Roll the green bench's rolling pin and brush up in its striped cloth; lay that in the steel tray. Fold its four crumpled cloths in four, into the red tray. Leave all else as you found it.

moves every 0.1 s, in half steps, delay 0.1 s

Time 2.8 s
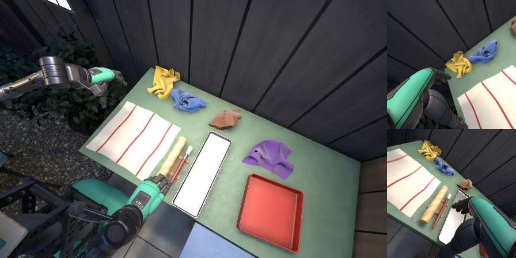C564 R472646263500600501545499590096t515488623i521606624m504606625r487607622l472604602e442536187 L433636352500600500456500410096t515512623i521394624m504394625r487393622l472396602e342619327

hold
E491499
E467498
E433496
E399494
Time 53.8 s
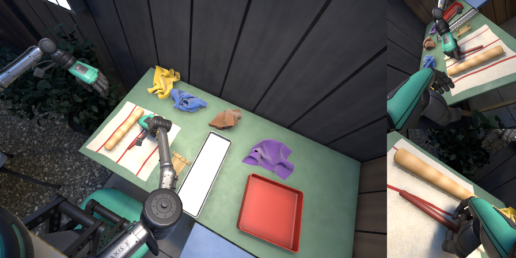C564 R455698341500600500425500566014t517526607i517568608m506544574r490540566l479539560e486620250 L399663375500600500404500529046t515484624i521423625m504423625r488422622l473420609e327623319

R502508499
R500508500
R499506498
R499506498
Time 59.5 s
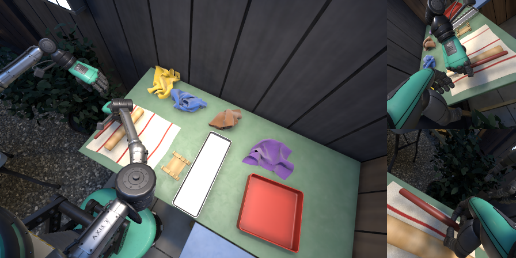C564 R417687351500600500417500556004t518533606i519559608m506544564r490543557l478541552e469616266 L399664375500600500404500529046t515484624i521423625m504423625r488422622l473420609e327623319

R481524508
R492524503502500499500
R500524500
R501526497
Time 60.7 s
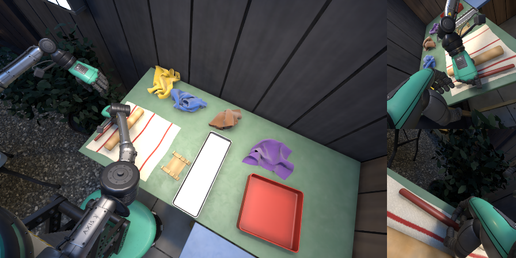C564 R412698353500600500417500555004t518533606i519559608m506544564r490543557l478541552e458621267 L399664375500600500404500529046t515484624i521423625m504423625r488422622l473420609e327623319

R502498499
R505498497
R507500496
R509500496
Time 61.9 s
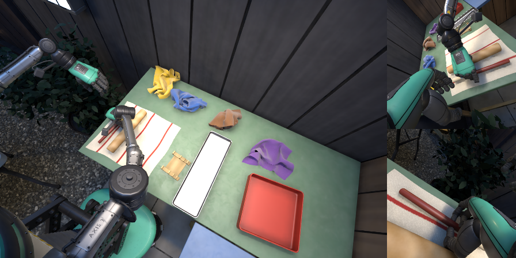C564 R417698351500600500417500556004t518533606i519559608m506544564r490543557l478541552e464621265 L399664375500600500404500529046t515484624i521423625m504423625r488422622l473420609e327623319

R511502495
R509504496
R505504497
R503504498
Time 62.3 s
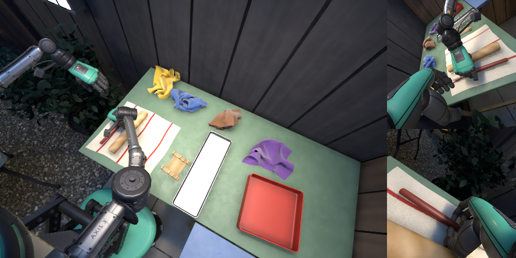C564 R419699350500600500417500556004t518533606i519559608m506544564r490543557l478541552e466622264 L399663375500600500404500529046t515484624i521423625m504423625r488422622l473420609e327623319

hold
hold
hold
hold
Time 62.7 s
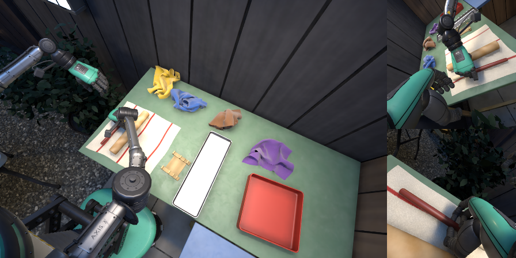C564 R420699349500600500417500556004t518533606i519559608m506544564r490543557l478541552e466622264 L399664375500600500404500529046t515484624i521423625m504423625r488422622l473420609e327623319

Rt500502499i500497499
R497500499t500501500i500499500
Rt500499500i500501500
Rt500498500i500501499
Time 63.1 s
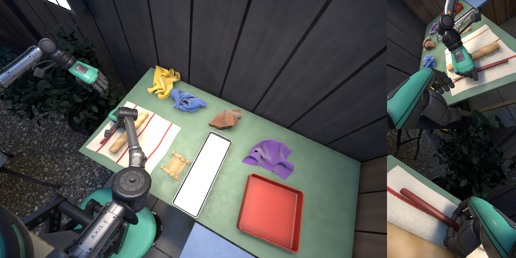C564 R419699349500600500417500556005t518533607i518560609m506544564r490543557l478541552e466622264 L399664375500600500404500529046t515484624i521423625m504423625r488422622l473420609e327623319

R500498500t500497500i500502499
Rt500497500i500502500
Rt500495500i500506500m500499503r500499502l500499502
Rt500498500i499504500m500500506r500499504l500498503
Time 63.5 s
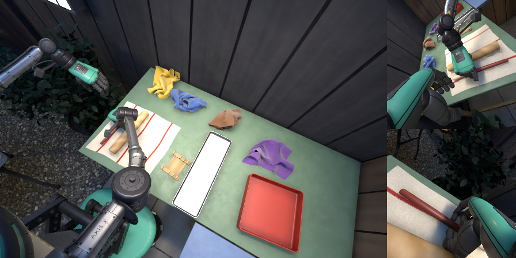C564 R419699349500600500417500556009t518529607i518562608m506544564r490542557l478541552e466622264 L399664375500600500404500529046t515484624i521423625m504423625r488422622l473420609e327623319

Rm500500506r500499504l500499502
Rm500500506r500500504l500500502
Rr500501503l501500502
Rm500500503r500500502
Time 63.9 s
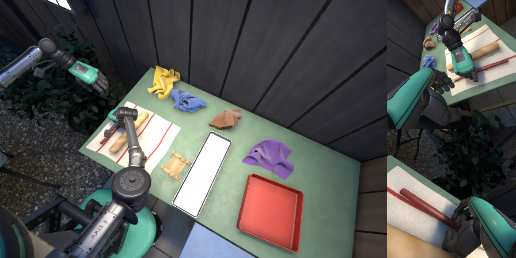C564 R419699350500600500417500556012t518528607i517566608m506544572r490541562l478540556e466622264 L399664375500600500404500529046t515484624i521423625m504423625r488422622l473420609e327623319

Rr500500502l500500502
Rl500500502
Rr500499501
Rr500499501
hold
Rr500499501l501499501
R498496501
R497492499
R497488499
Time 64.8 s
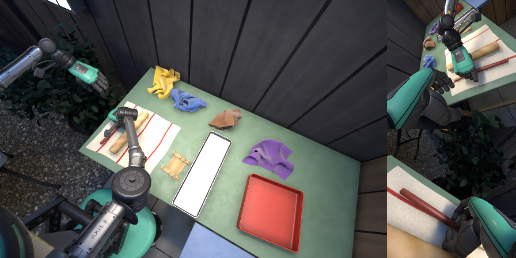C564 R419699350500600500417500556012t518528607i517566608m506544574r490540566l479539560e466622264 L399664375500600500404500529046t515484624i521423625m504423625r488422622l473420609e327623319

R498484501
R498478501
R499472498
R497468492500498500500
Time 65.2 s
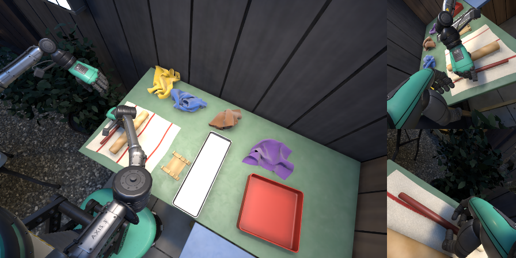C564 R419696350500600500417500556012t518528607i517566608m506544574r490540566l479539560e467620264 L399664375500600500404500529046t515484624i521423625m504423625r488422622l473420609e327623319

R492464484
R488458475500496500500
R486456466
R487456463498498501500
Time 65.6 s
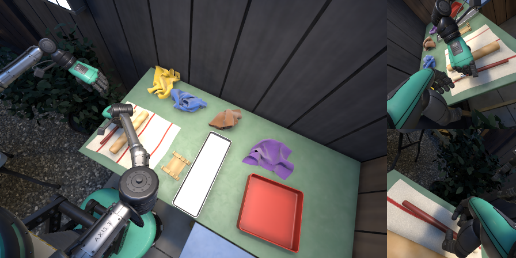C564 R418690348500600500416500555012t518528607i517566608m506544574r490540566l479539560e473617263 L399664375500600500404500529046t515484624i521423625m504423625r488422622l473420609e327623319

R488464465498498501500
R489472473
R493482483
R496490491
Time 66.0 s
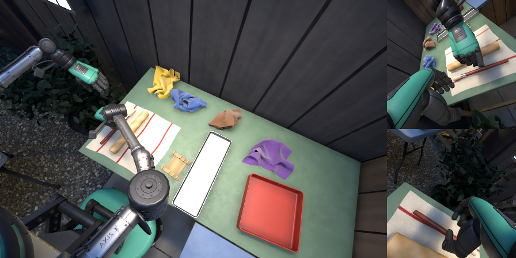C564 R415681340500600500415500553012t518528607i517566608m506544574r490540566l479539560e479613260 L399663375500600500404500529046t515484624i521423625m504423625r488422622l473420609e327623319

hold
hold
hold
hold
hold
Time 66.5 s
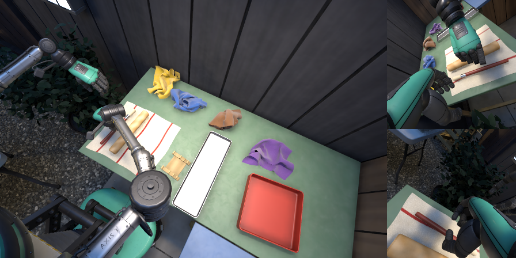C564 R414680339500600500415500553012t518528607i517566608m506544574r490540566l479539560e480612260 L399664375500600500404500529046t515484624i521423625m504423625r488422622l473420609e327623319

Rt500498503i499504504m500500503
Rt500489512i498515514m499503520r500498510l500500502
Rt501478517i500529516m498525542r499508536l501500523
Rt501468513i504532510m498549545r496541553l497521545
Rt500472504i504519503m499557528r498565541l491554542
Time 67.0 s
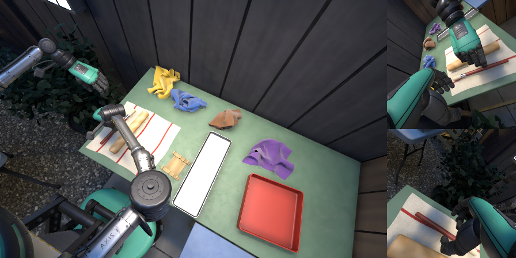C564 R414680339500600500415500553034t518516619i515583623m505548598r490538581l480537566e480612260 L399663375500600500404500529046t515484624i521423625m504423625r488422622l473420609e327623319

Rt497483499i504509499m500533508r499556517l492558520
Ri502503499m500518500r501526501l496542497
Rr500510499l501515494
Rt499499500l501508496
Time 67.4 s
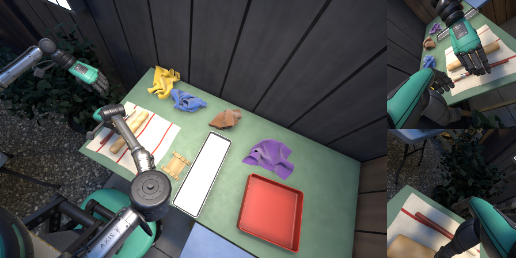C564 R414680339500600500415500553096t516488623i521604625m504602626r488602622l471596607e480612260 L399664375500600500404500529046t515484624i521423625m504423625r488422622l473420609e327623319

Rt499502500i500499500m500498499r500499499l500497501 Lt500498500i500502500m500502500r500502500l500503500
R493500497t499507501i500494500m500491499r500491499l500492503 L507506500500502500500t500495500i500507500m500505500r500505500l500506500
R483500492t500513502i500491500m500488500r500489500l500489504 L516514499500504500500i500505500r500505500l500506500
R469502487t500514501i500492499m500487500r500488500l500489502 L528524498500508500500t500496500i500504500m500505500r500505500l500506500
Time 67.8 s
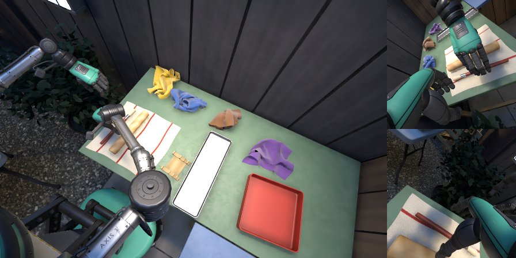C564 R413680338500600500415500553092t515492623i521597626m504600625r488599621l473591608e480612260 L399664375500600500404500530039t515481624i521427625m504426625r488425622l473424609e328623319

R460506481501502502500i500491499m500487500r500488500l499490500 L535532498500510500500t500496500i500504500m500505500r500505500l500505500
R454508478501504502500i500489499m500488500r500488500 L540540499500514500500r500505500
R454510478500504500500t500503498i500488500m500488500r500488500l500492499 L542544498500516500500t500496500r500503500
R460512481500504500500t500508499i500487500m500488500r500488500l500490500 L540544495500516500500t500495500i500502500m500501500
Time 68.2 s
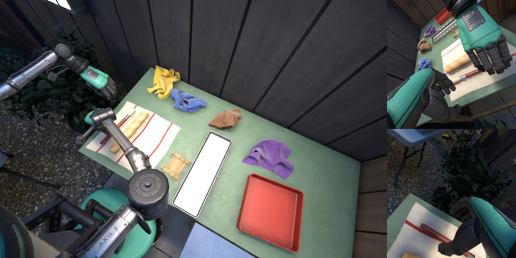C564 R405681335500600501416499555065t515504624i521584625m504584625r488584622l472579609e479612261 L407672375500600500407500537030t515477624i521432625m504431625r488431622l472430609e336623320

R468512485t500512500i500488500m500488500r500488500l500495500 L533542492502514499500t500499500i500501500
R476514490498502501500t500513500i500488500m500489500r500489500l500495500 L528542491t500497500i500502500m500501500
R482516491t500512500i500496500m500495500r500495500 L524540489t500501500i500499500
R487520495t500511500i500496500m500496500r500496500 L519538489501500502500i500499500
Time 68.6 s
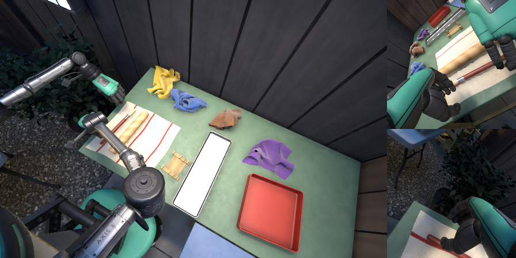C564 R399684332499600500417500556036t515518624i521569625m504569625r488569622l472570609e477613262 L414681373500600500411500545025t515473624i521433625m504432625r488432622l472430609e347623319

R489522495t500501500m500499500 L518538490
R492520496t500504499i500494499m500496499 L517534493
R495520496t500503500i500499500m500499500e494502502 L513528494m500499500
R497516499t500503500 L509518496
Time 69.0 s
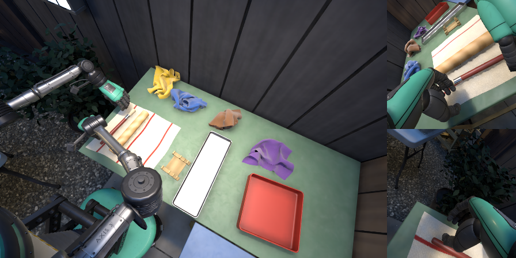C564 R397689331499600500417500556026t515524624i521565625m504566625r488567622l472569609e475616262 L417689371500600500411500545027t515475624i521432625m504433625r488432622l472430609e352624318

R498510501t500506499i500499500m500499500 L503514498
R500506500t500499500i500501500m500501500
Rt500503500i500499500m500499500
Rt500499501i500502501m500501501
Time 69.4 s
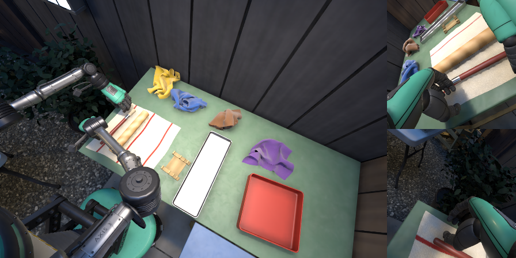C564 R397691331499600500417500556023t515528624i521565625m504566625r488567622l472569609e474616263 L418691371500600500411500545028t515475624i521432625m504432625r488432622l472430609e355623317

Rt500501500i500499500m500499500
Rt500499500i500501500m500501500 L502500499
R499504498502504499500t500499500 L502506499499502498500
R498512497502508499500e499512496 L502512499
R492514496500508500500e494550477 L502516499500502500500
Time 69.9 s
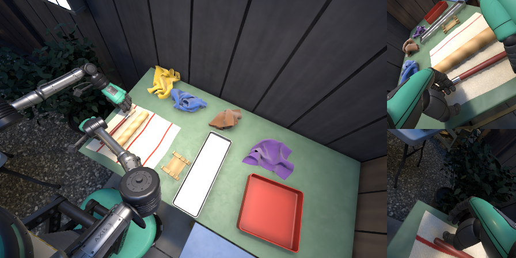C564 R397692331500600500418500558024t515528624i521566625m504566625r488567622l472569609e474616262 L418692371500600500411500545028t515475624i521432625m504432625r488432622l472430609e355623317

R499516498500510500500e488582457 L502516499500502500500
R507512500502510499500e489566462 L502508499
Re495528482 L500502500500502500500
hold
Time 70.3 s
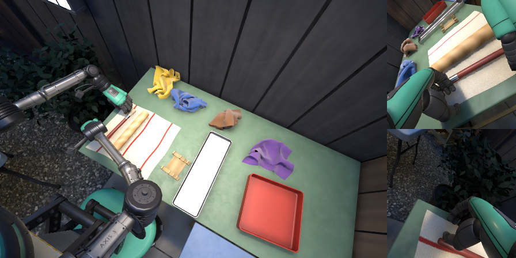C564 R397695331500600501422500563024t515527624i521566625m504567625r488567622l473569609e472628256 L418695371500600500411501546028t515475624i521432625m504432625r488432622l472430609e359622317

hold
hold
hold
R499500498
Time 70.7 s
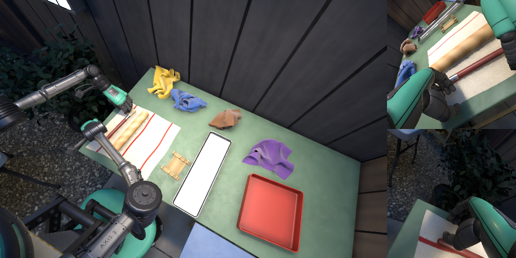C564 R397695331500600501422500563024t515527624i521566625m504567625r488567622l473569609e472629256 L418695371500600500412501547028t515475624i521432625m504432625r488432622l472430609e360621317

R500504500 L500504500
R500506500 L500506500
R500506500 L500506500
R500506500
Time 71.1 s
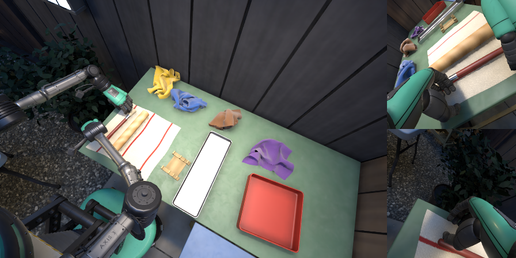C564 R397695331500600501422500563024t515527624i521566625m504567625r488567622l473569609e472629256 L418695371500600499412500547028t515475624i521432625m504432625r488432622l472430609e361620317

R500508500 Lt499499500
hold
hold
R502506499 L500508500
Rt500501501
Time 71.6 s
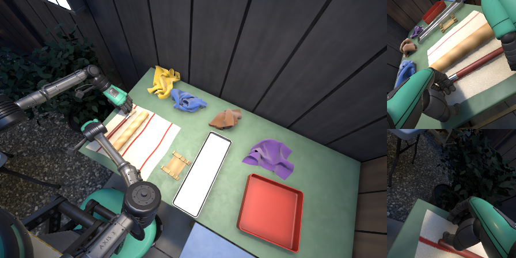C564 R397695331500600501422500563024t515527624i521566625m504566625r488567622l473569609e471629256 L418695371500600500412500547028t515475624i521432625m504432625r488432622l472430609e362620317

Ri501500500 Li500500501m500501501
hold
hold
hold
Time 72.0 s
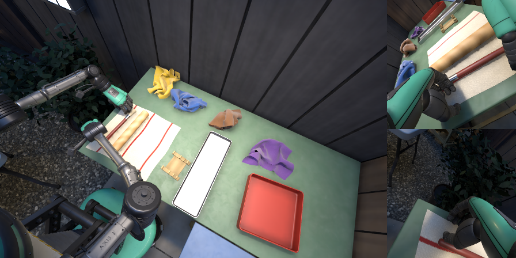C564 R397695331500600501422500563024t515528625i521566625m504566625r488567622l473569609e471629256 L419695370501600500412501547026t515474624i521433626m504433625r488432622l472430609e363619317

Lm499499500
Rt501499500i499500500 Li500498500
R500508500498502497500 Lm499498500
R498506501497504495500 Li500498500
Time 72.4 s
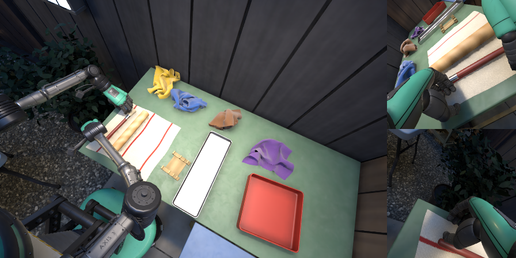C564 R397695331501600501422500563024t515528625i521566625m504566625r488567622l473569609e471629256 L419695370501600499412501547026t515474624i521433625m503433625r488432622l472430609e363619317

R498506501496506493500t501499500 Li500498500
R501506502494508492500 Lm501499501
R501508502 L499506498
Ri501501501
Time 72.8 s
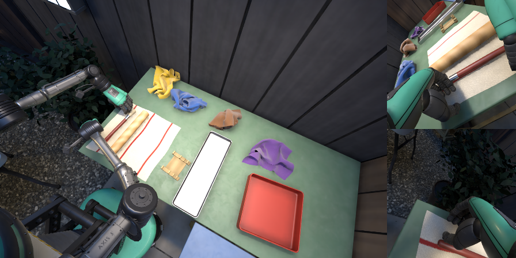C564 R396695331505600498425506566024t515527625i521565625m504566625r488567622l473569609e468632255 L419695371500600500412501547026t515473624i521432625m504432625r488432622l472430609e363619317

Ri501502501 L497508499t500500501
hold
Ri500503501m500501501 Lt500501501m500498501
Ri500504501
Lt500502500i500501500
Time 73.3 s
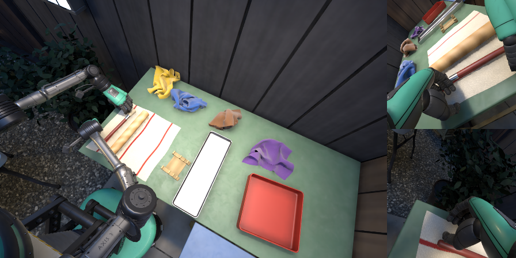C564 R396695331505600498425505566023t515527625i521564625m504566625r488567622l473569609e467633255 L419695371500600500412500547026t515473625i521431625m504432626r488432622l472430609e362620317

hold
Rt500502500i500502501m500499501r500499500l500499500 Lt500499500m500501500r500501500l500501500
Rt500506500i500497500m500495500r500495500l500495500 Lt500495500i500505500m500505500r500505500l500505500
Ri500496500m500495500r500495500 Lr500505500
Rt499505500i500495500m500495500r500495500l500495500 Lt500494500i500505500m500505500r500505500l500505500
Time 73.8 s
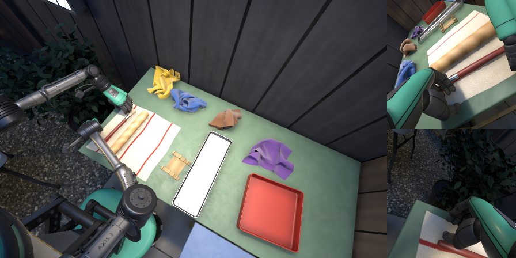C564 R396695331505600498425505566020t516529625i521564625m504564625r488565622l472567609e467633255 L418695371500600500412500547024t515473625i521433625m504434625r488433622l472431609e362620317

Rt499505500i500495500m500495500r500495500l500495500 Lt500493500i500505500m500506500r500505500l500505500
R505508497t500505500i500494500m500495500r500495500l500495500 L501508497t500493499i500505500m500505500r500505500l500505500
Rt500505500i500494500m500495500r500495500l500495500 Lt500492499i500505500m500506500r500505500l500505500
Rt500505500i500494500m500495500r500495500l500495500 Lt500491499i500505500m500506500r500505500l500505500
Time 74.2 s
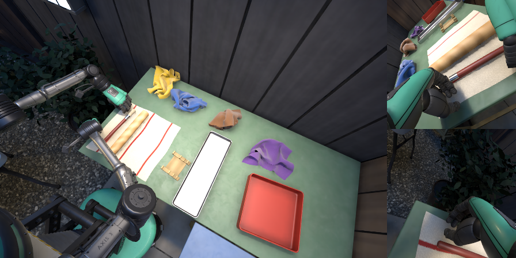C564 R396695331505600498425505566008t515536625i521560626m504558625r488558622l472560609e467633255 L418695371500600500412500547014t515470626i521440626m504441626r488440622l472438609e362620317

Rt500505500i500493500m500495500r500495500l500495500 L502506496i500506500m500506500r500505500l500505500
Rt500506500i500492499m500494500r500494500l500494500 Lt500491499i500506500m500506500r500505500l500505500
Rt500506500i500491498m500494500r500494500l500494500 Lt500492499i500506499m500506499r500505500l500505500
Rt500505500r500495500l501495500 L500508500t500492500i500506499m500506500r500506500l500505500
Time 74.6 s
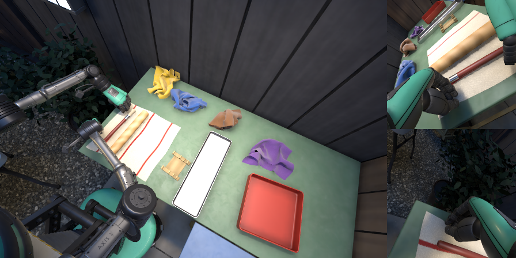C564 R396695331505600498426505567000t515542625i522554627m504551626r488552622l472554609e467634255 L418695371500600500412500547002t515464625i521446626m504447626r488446622l472444609e361620317

Rt500505498m500498499 Lt500492499i500505499r500505500l501505500
R503508498499500498500t501511496i499491497m500496498 L499508498t500491499m500501499
Rt501515495i498490496m500495498 Lt500491497m500503498
Lt501485495i499507497m500505498
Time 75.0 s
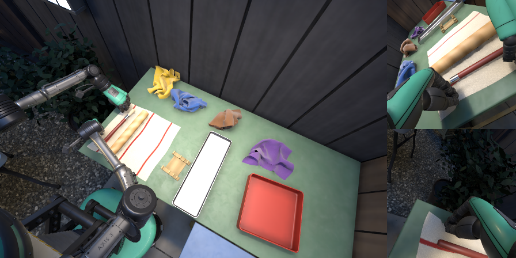C564 R397695331506600498426506566000t514543625i522549625m504548626r488547622l473549609e467634254 L419695371500600500412500547000t515461626i521451625m504451626r488452622l473450609e362619317

R501508502 Lt501484495i499508497
R503508501i499493497 Lt501484495
hold
L502506499
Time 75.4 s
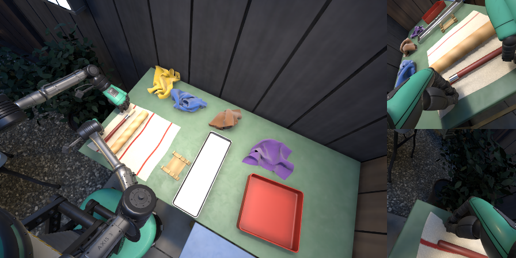C564 R396695331506600498425506566000t513544625i521549625m503547626r488547622l473549609e467634255 L418695371500600500412500547000t514458626i522451625m504454625r488453622l473451609e362620317

Li498508497
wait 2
R504506499e493514490 L503504498
R504502499t504519492i498489495m501495497 L503500498t503477492i499512495m501505498
R506496498501502502500t505528487i497484493m501492496 L503494498t504468486i498517492m501507496
